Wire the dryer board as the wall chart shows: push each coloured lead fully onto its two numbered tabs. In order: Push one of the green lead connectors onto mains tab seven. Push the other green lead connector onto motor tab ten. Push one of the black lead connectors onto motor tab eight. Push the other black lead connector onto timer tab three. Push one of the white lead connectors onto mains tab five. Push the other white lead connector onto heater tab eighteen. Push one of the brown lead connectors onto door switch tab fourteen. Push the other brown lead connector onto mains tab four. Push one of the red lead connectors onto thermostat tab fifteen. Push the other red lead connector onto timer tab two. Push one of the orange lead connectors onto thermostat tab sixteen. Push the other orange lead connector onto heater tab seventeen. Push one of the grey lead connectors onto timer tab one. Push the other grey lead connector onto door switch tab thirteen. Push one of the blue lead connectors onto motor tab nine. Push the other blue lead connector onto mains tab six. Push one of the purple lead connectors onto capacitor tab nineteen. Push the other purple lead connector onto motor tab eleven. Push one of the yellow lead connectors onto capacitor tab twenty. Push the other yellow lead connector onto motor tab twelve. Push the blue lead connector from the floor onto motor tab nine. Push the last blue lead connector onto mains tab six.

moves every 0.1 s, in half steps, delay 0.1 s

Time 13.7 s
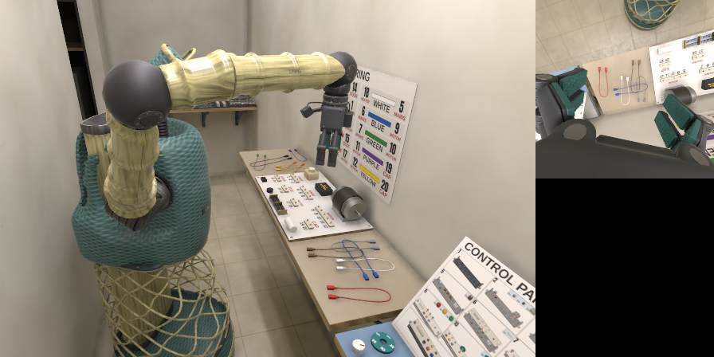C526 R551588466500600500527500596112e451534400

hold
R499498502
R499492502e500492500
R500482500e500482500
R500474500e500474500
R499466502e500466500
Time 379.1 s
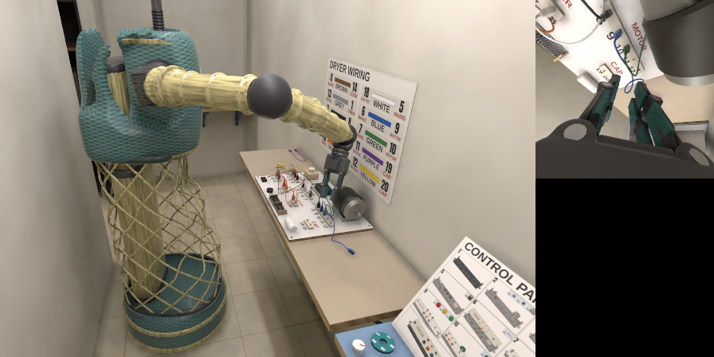C526 R569652527477590464583499445026e509548470

R513504454514572488500
R512506451508574492500
R512506451504576495500e469518467
R512504453501574498500e470516470
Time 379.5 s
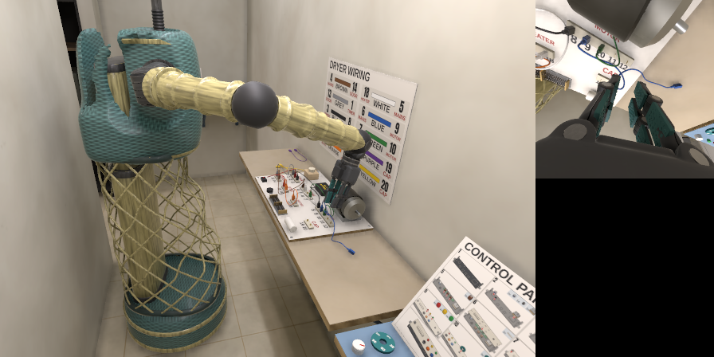C526 R572653516471595487542500409026e500552459

R512504453501572498500e470516470
R513504454501574494500
R511506455498572488500
R514504452496572485500
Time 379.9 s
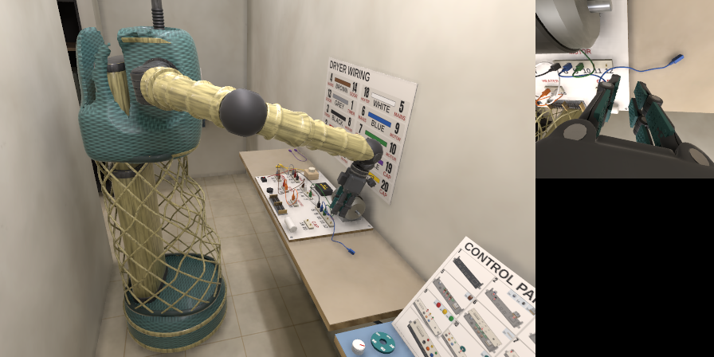C526 R575654506471596504487500401026e493555453

R513504454494572482500
R513508455492572483500
R513510455489572485500
R514516458488572486500e468508478
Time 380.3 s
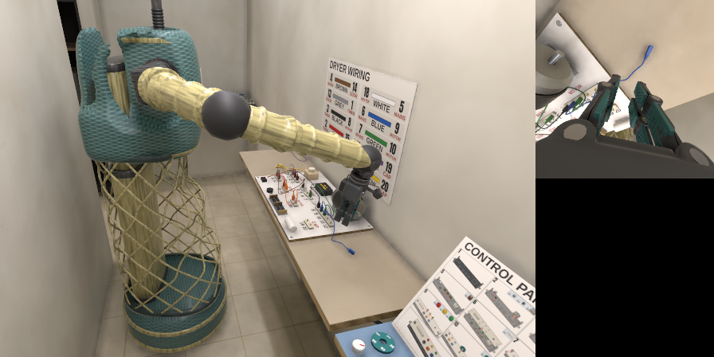C526 R578656495487599510437500422026e484555445

R511528464489568491500e481508488
R507544475492562494500e493514495
R506548487493552495500e504512502
R501546494496536498500e507514503
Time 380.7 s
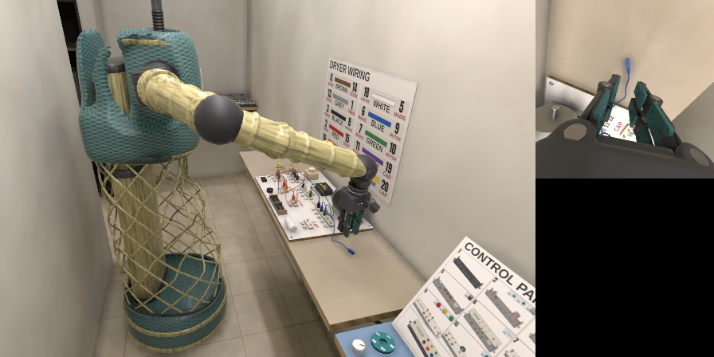C526 R580663488497600507408500461026e480556442

R500532500498520499500
R499514502
hold
R497496501500500500500
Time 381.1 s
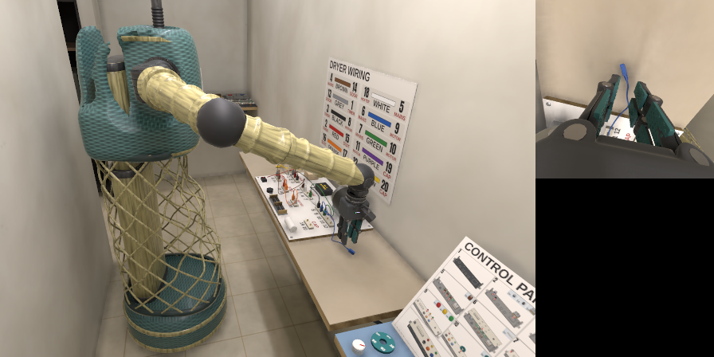C526 R580669488499600506403500474026e481558443

hold
R499502502500494500500
R499508502500480500500
R499514502500468500500
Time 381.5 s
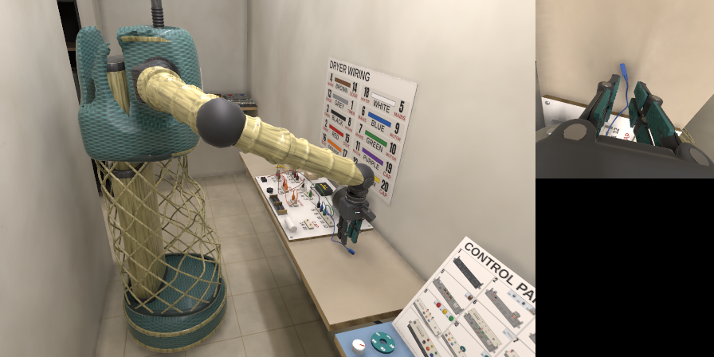C526 R580670488498600506404500471026e481559443

R499516502500464500500
R499514502500464500500
R499514502500464500500
R499514502500464500500
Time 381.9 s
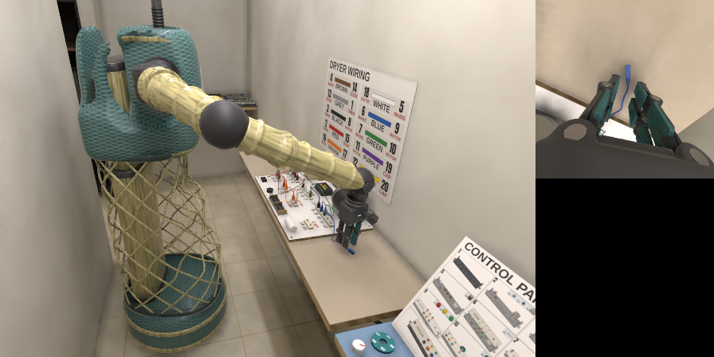C526 R580673488497600506416500446026e483560444

R499516502500464500500
R499516502500470500500
R499518502500484500500
R500518500
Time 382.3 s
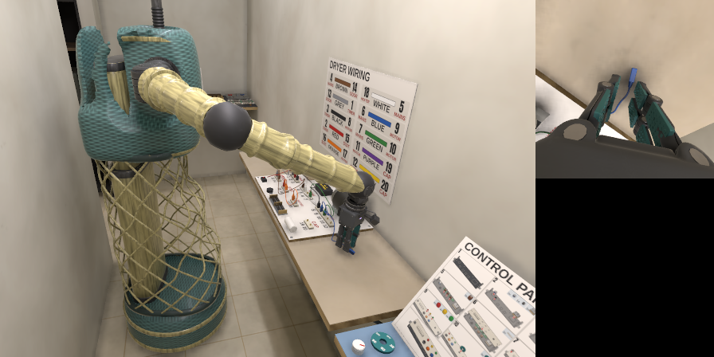C526 R580677488495600505431500428026e485561446

R500514500
R499510502
R499504502
hold
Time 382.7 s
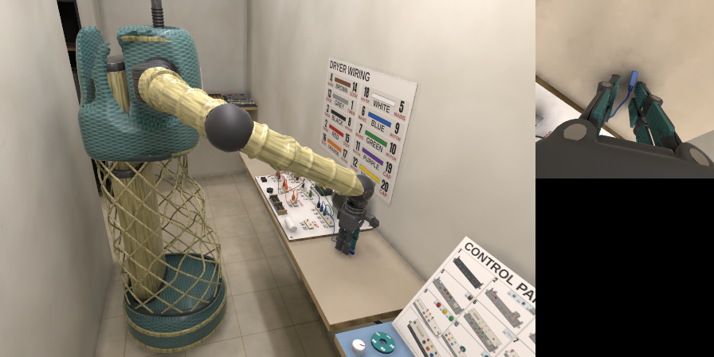C526 R580679488495600505431500428026e485562446

R499504502500500500490
R499504502500500500490
R499504502502500501490
R499502502502500501497
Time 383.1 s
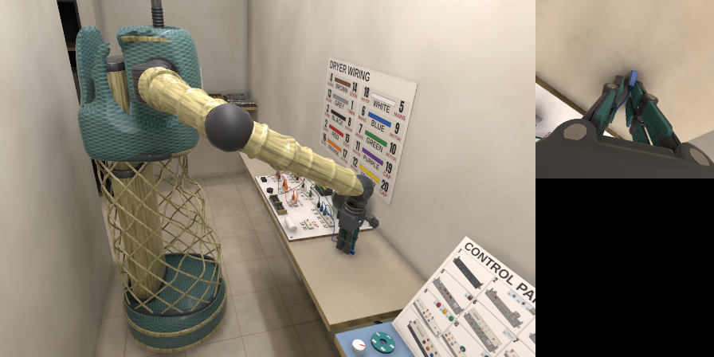C526 R580679488495600504431500428016e486562446

hold
hold
R499502502500500500497
hold
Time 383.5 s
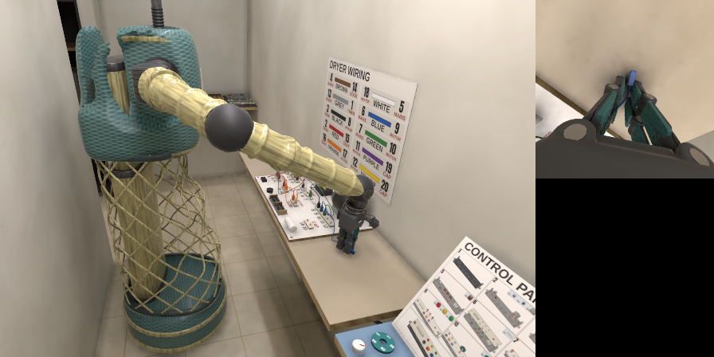C526 R580680488495600505431500428010e485563446

hold
hold
R499502502500498500497
hold
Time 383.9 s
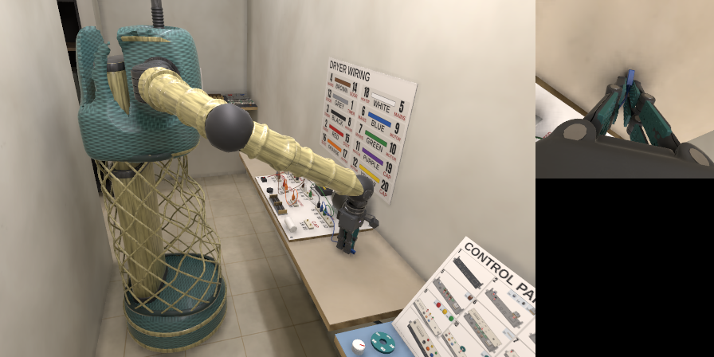C526 R580680488495600504431500428008e486563446

R499502502502500501500
hold
hold
hold
R499500502500494500500
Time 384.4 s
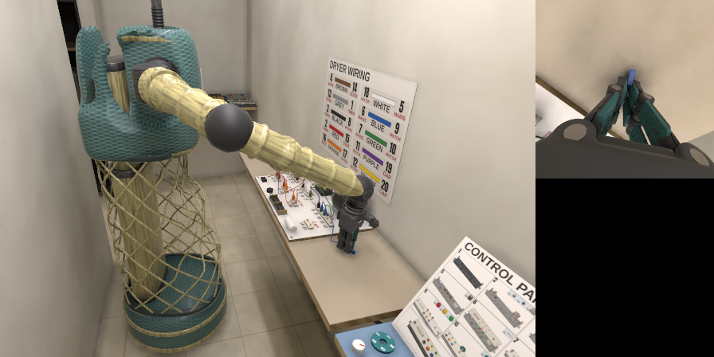C526 R580680488495600505431500427007e485563446

R498498504500484500500
R498492506501468503500
R499486508501454503500
R498480510501440503500e504500502
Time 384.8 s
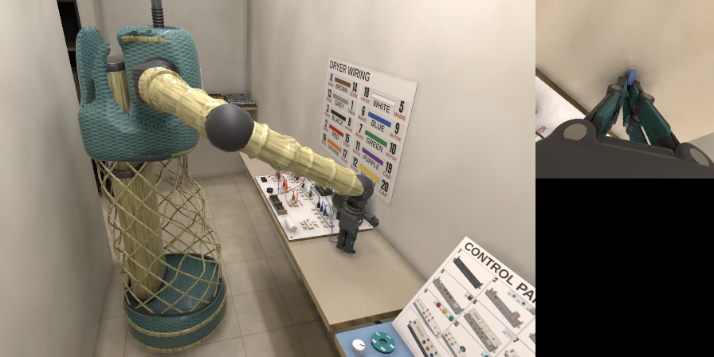C526 R580679488494600504441500419007e486562446

R495478511501426503500
R495476511500418504500
R497472512500418504500
R496478514500416504500
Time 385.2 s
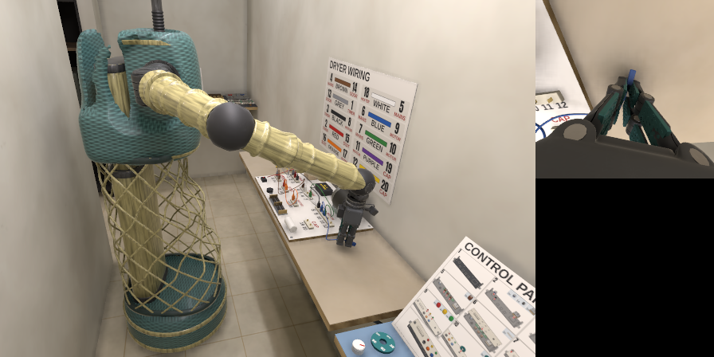C526 R579675490491600501490500401007e487561447

R497478512498416504500
R497476512498416504500
R497476512498416504500e502492501
R495476511496416505500
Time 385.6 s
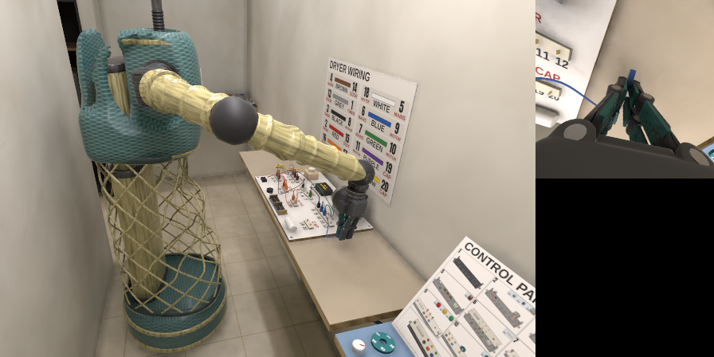C526 R579670493490599494551500414007e488558448

R496478509495418502500
R497478512495418502500
R497474512497416503500
R497476512497416501500
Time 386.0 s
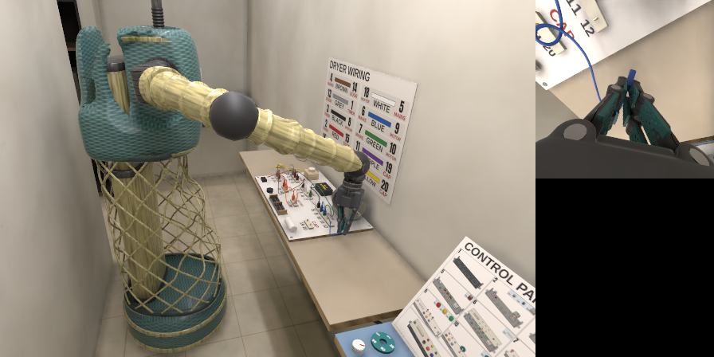C526 R578665495494599486592500460007e488555448

R497476512496416500500e480490485
R497476512496416500500
R498476514496416498500
R497476516496416498500
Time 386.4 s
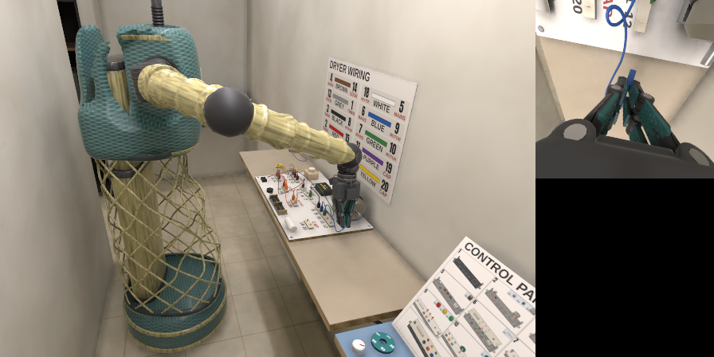C526 R577660497504598482597500523007e485552446

R497474516496418498500
R497474518497416497500e469494480
R497472523497416497500e467494480
R498472525496416494500e472492484
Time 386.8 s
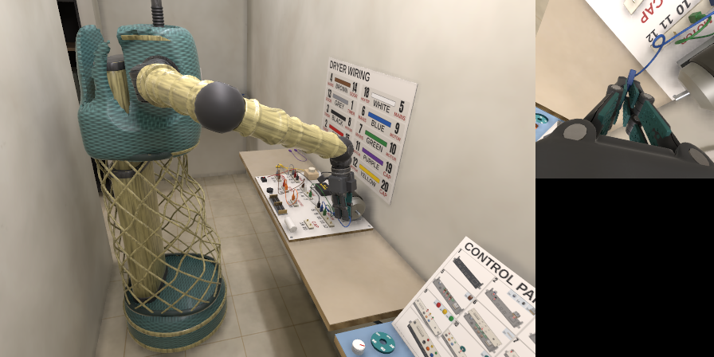C526 R577654501516598486565500576007e479550442

R500468530499416493500e472490484
R496466540499416493500e474498484
R497460553499422491500
R499454582502438486500
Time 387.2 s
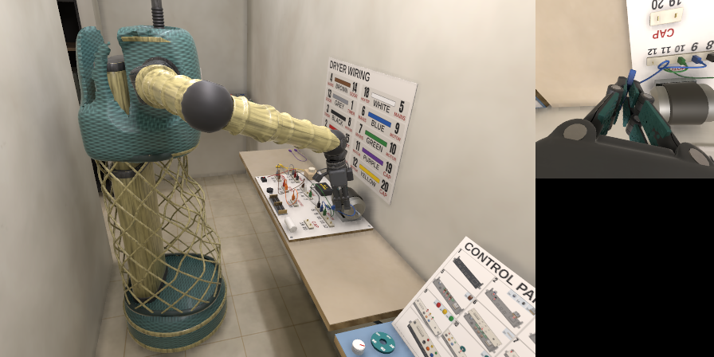C526 R577648507526596498507500600007e474548439

R502448616503460482500
R503444634504480480500e537482525
R503442640505494478500e549482534
R503444640507500479500e558484542
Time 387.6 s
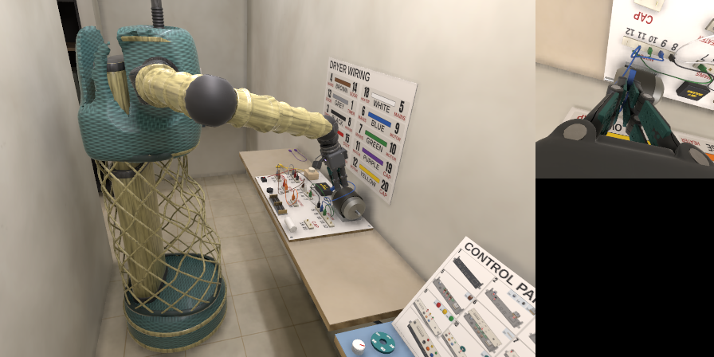C526 R577637530537592510474500597007e477545442

R504446637507500479500e564486549
R504446639507500479500e569484558
R500450637507500479500e569488562
R488480630507500473500e563512555
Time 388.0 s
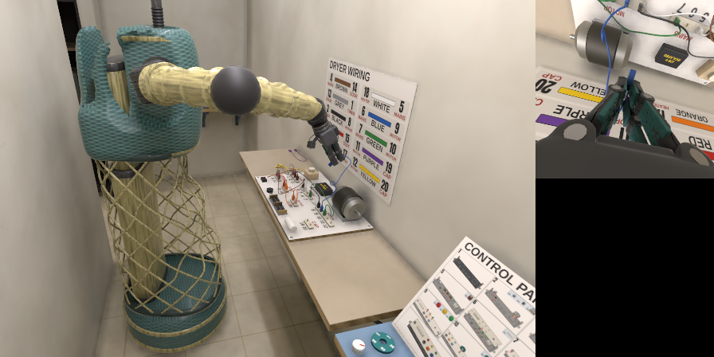C526 R578625559551585513474500597007e491541452

R475518613509500469500e557542549
R460572563509500469500e533578520
R449614513509500473500e500608489
R441634486508500475500
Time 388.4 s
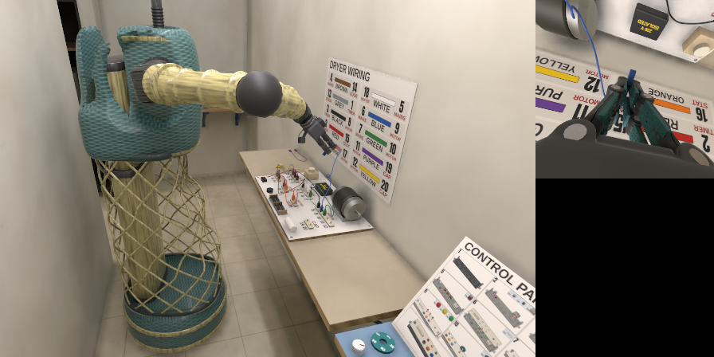C526 R574628582567572517474501597007e503548463

R445628481508498477500e473620477
R460612487505498483500e478598486
R475594493502500490500e486580498
R487566494e493550501
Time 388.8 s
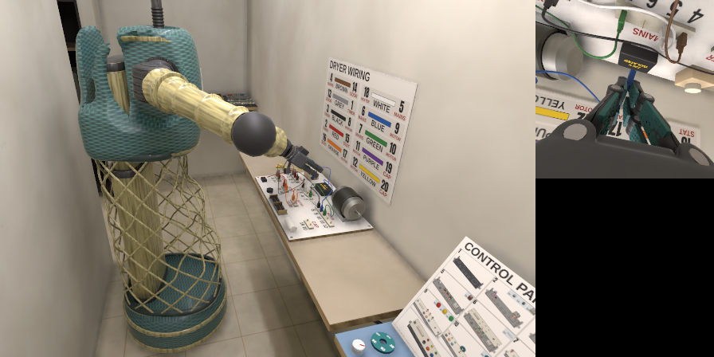C526 R563655580577560521474500596007e500572459

R495542496499500497500
R498520499
hold
hold
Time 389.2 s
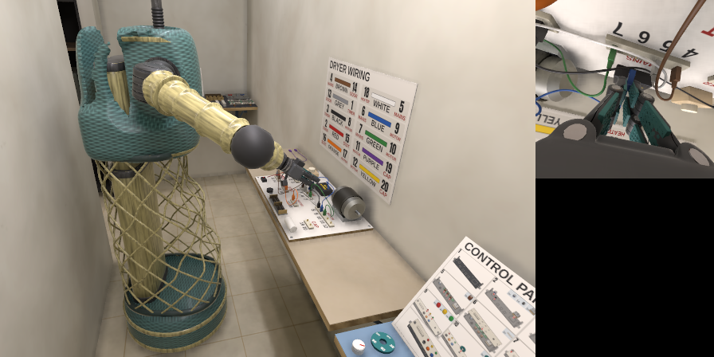C526 R561665579579557521474500597007e499580460

hold
R494488498
R491478496
R485476496
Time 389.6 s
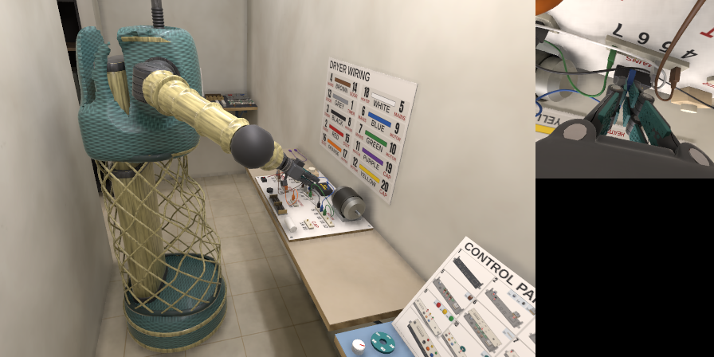C526 R561664579579558521474500597007e499579460

R480482496
R482498497
R486512498
R494520499
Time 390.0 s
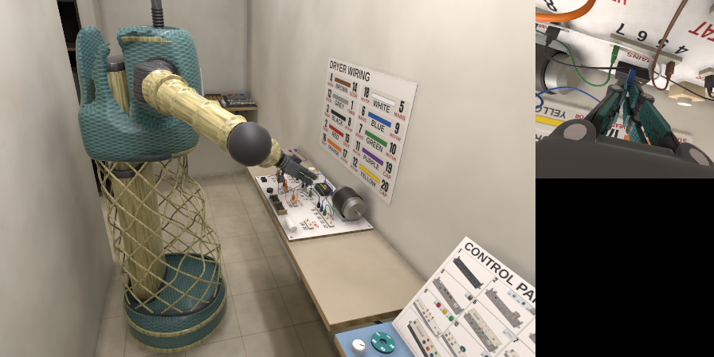C526 R557661578579558521474501597007e497577458

R502520501e499514502
R511514505e501512503
R519506506
R521502507
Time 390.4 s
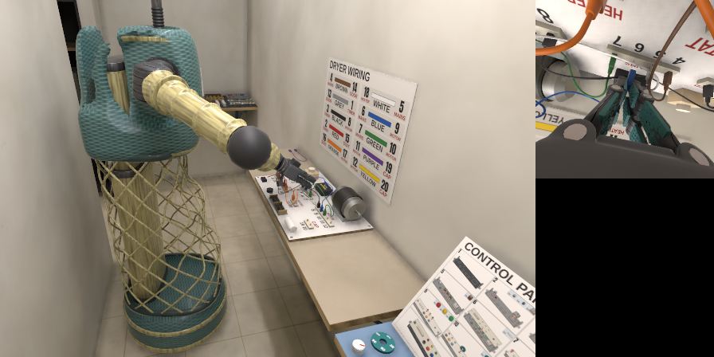C526 R557665578579558521474500597007e497580458

R519500506
R511498505
hold
R500500500
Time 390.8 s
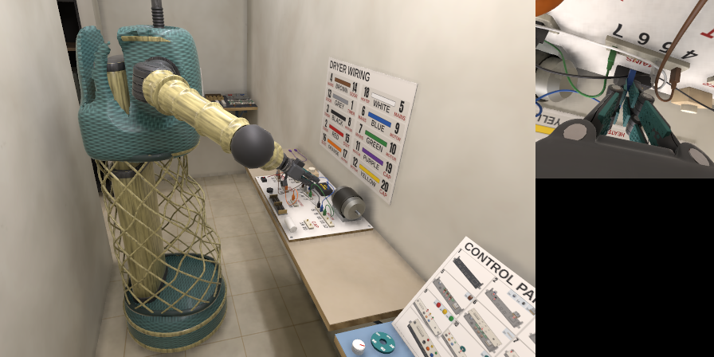C526 R561665579579558521474501597007e499579460

hold
R500502500
R500508500
R498516499
R498516499
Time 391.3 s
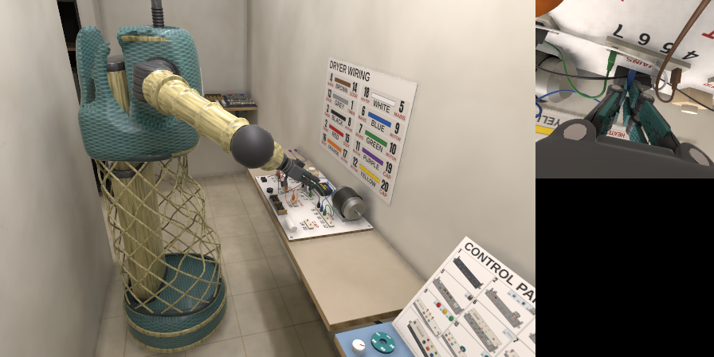C526 R561665579579558521474501597007e499580460

R498510499
R496504500
R492504499502500501500
R488504497
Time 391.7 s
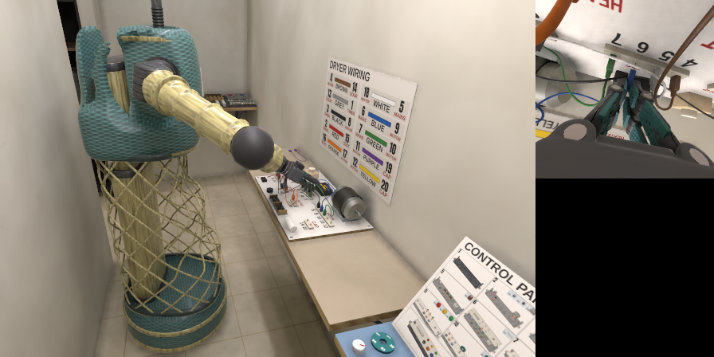C526 R561667579579557521474501597007e499581461

R486502496
R486500496
R486498498
R482498497
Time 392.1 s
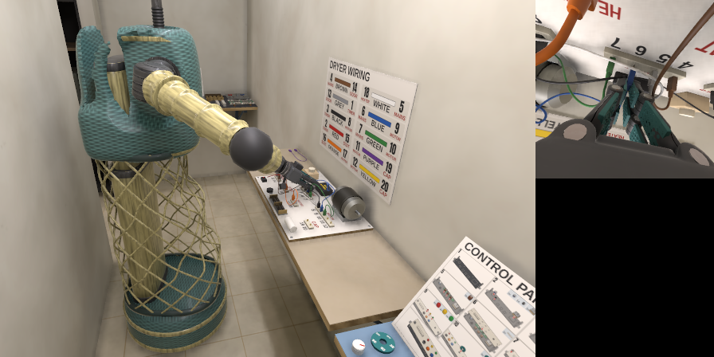C526 R560668579579557522474500597007e498581460

R480496496e491502492
R482498497
R486502498
hold
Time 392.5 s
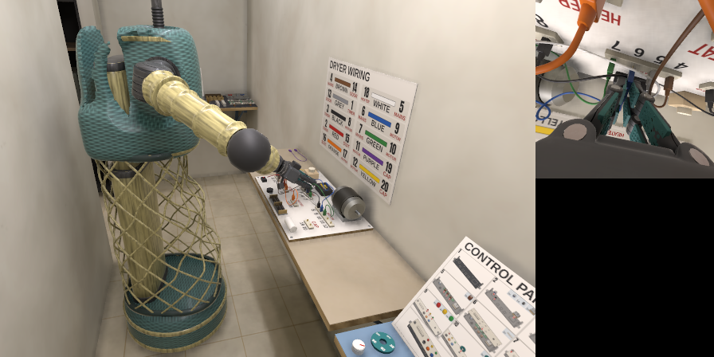C526 R557667578580557522474500597007e497582458

hold
hold
hold
hold
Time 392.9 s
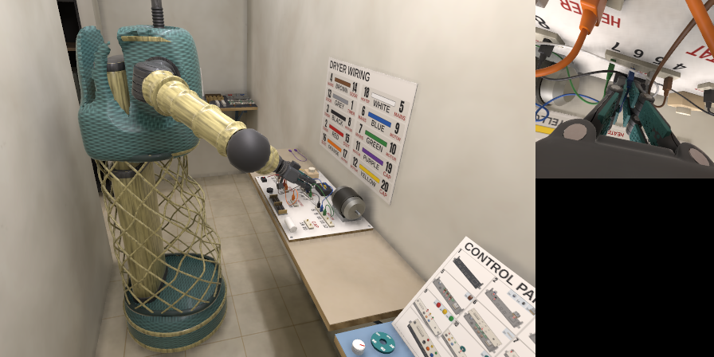C526 R557667578580556521474500597007e497582458

hold
hold
hold
hold
hold
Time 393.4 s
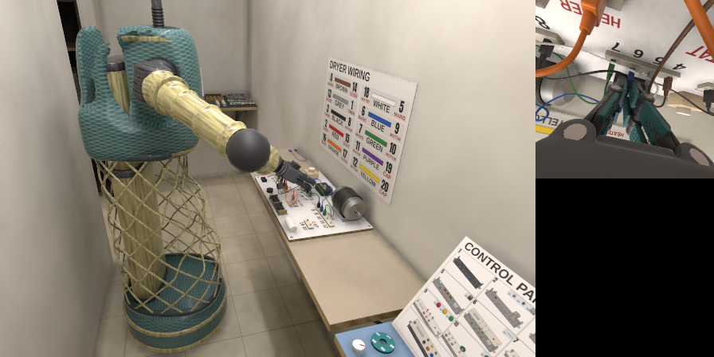C526 R557667578580557521474500597007e497582458

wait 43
R494506499
R496510500
R496514500
R497518501
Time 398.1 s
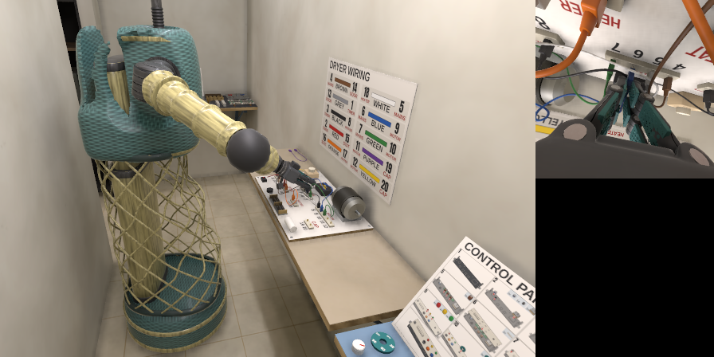C526 R557667578580556522474500597007e497582458

R497524501
R500528500
R500532500
R500532500
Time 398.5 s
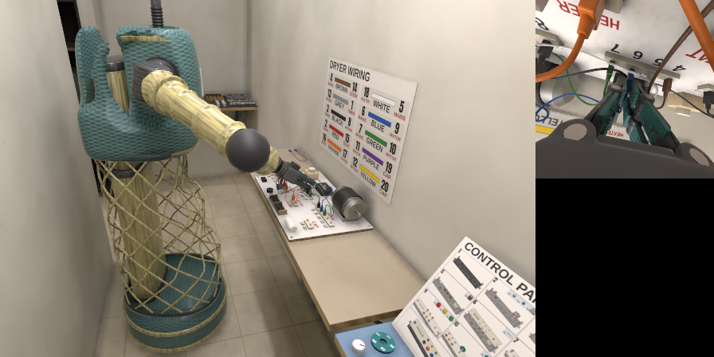C526 R557668578580556521474500597008e497582459

R496526500
R496528500
hold
R497524501
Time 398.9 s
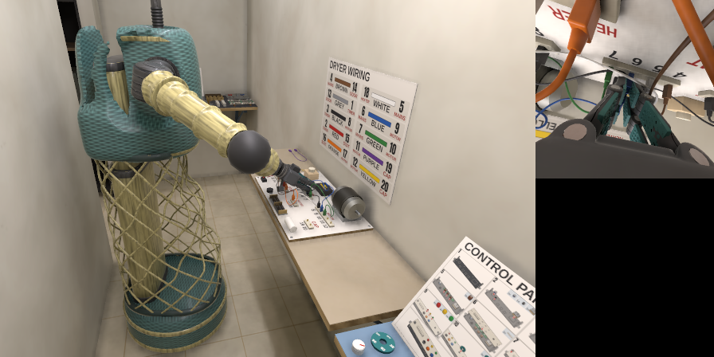C526 R557670578580556522474500597008e497583459

hold
hold
R497510501
R497500501e497498497
R497498501
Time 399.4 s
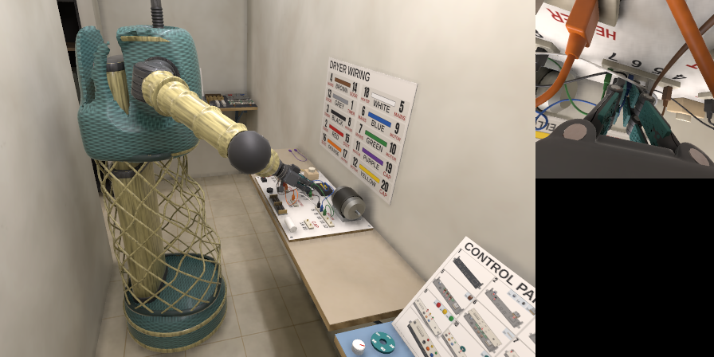C526 R557671578580556521474500597007e498583460

hold
hold
hold
R499496502
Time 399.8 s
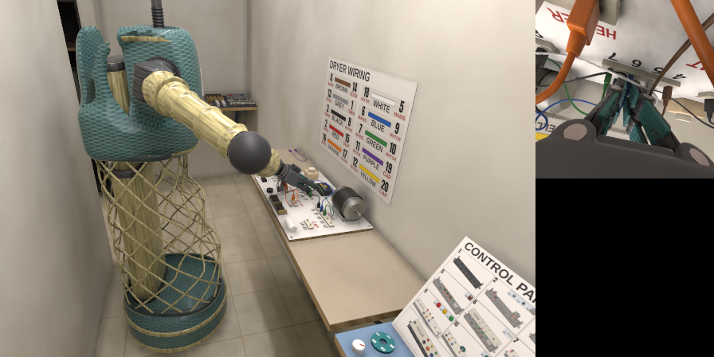C526 R558671578579557521474500597007e497584459

R500496504
R505494509499502502500
R509490515498504504500
R515486522501506503500
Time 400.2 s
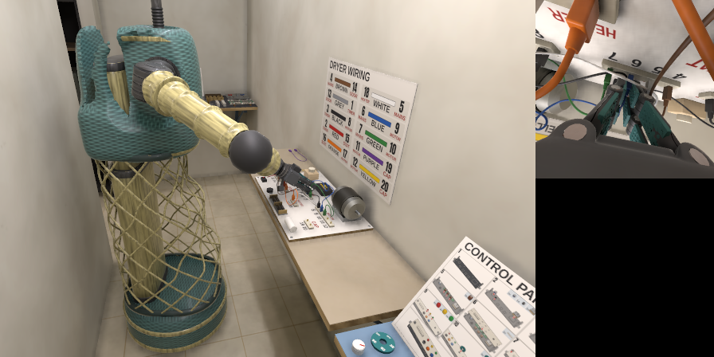C526 R558671578578559520475501597007e498583460

R520482528502506501500e531486529
R528476536502508501500e539482536
R536470548504508502500e542482544
R531472555506508502500e541484546
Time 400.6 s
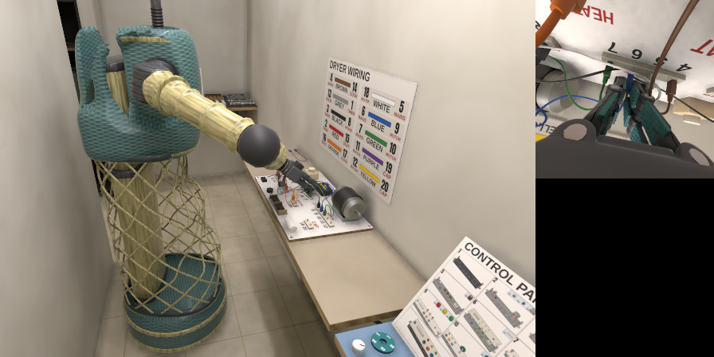C526 R561669580577562513481502598009e504580465

R524474556505510504495e542482549
R520478539501514507500e540478550
R521474533501516509500e542470555
R521476533501516509500e543464558
